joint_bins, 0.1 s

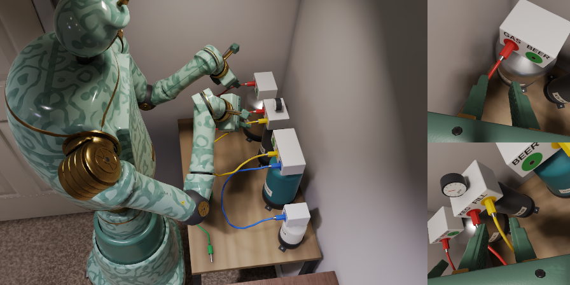R joints 42 2 -62 108 40 -111 -54, 454 79 1065, 67 26 -70, -18 -85 -49, 29. L joints 15 5 -8 126 32 -136 -111, 450 289 1043, 50 34 -80, 38 -91 -16, 29. Torso joints 440. Base. Camera 231 -726 1998, 9 61 -79, 99 -13 1

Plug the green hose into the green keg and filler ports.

121 132 132 139 125 117 137 67 122 127 118 132 111 129 141 67 128 128 128 128
